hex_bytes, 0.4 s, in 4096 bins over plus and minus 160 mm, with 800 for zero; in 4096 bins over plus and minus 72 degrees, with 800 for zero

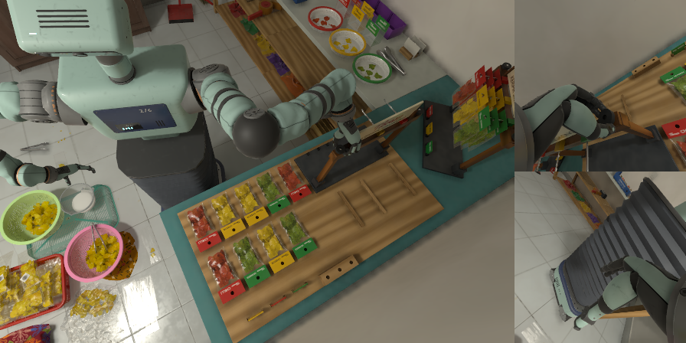R -694 1008 411, 0 100 -1, 77 1 63, 81, tips 13 -10 103, 18 89 104, 3 90 105. L 282 664 377, -1 100 0, -75 -1 66, 24, tips 13 -21 105, 17 -58 106, 3 -56 105. Base. Camera 1749, 4 91 41, 100 -4 0

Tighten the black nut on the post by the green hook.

80180A7FB8008008000008008008008008008008008008007FD7DD80C7FD804D43EA680A7617D68008697E48028357ED800800800
